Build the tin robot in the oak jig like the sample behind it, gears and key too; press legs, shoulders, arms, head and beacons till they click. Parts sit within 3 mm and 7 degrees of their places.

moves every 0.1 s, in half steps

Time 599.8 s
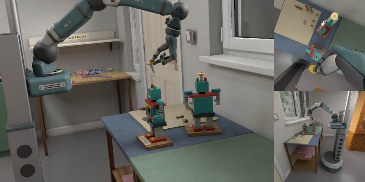C512 R518544590414551510551586499000t515536625i517552626m506544565e461472599

R505544496501514531500
R505544496500514530500
R504546498499512527500
R501548498498508522500
R500542500500504513500
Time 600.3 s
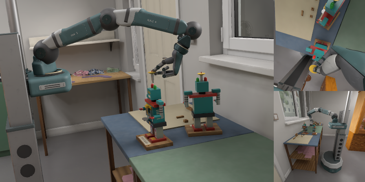C512 R519556589406529520528596495000t515536625i517552626m506544565e473494596

R500532500
R500518500
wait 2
R500500500
hold
R500502500500498500500
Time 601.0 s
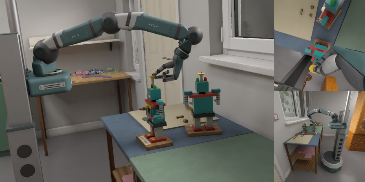C512 R519560589406528520527596495000t515536625i517552626m506544565e474498595

R502506501503496500500
R502506501
R502504501502498501500
R501502498502498501500
R501504498503498500500
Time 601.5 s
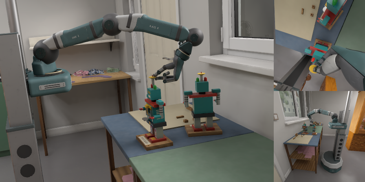C512 R519561589405527518527596497000t515536625i517552626m506544565e475500595

hold
hold
R500500500500500500500
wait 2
R502500501
hold
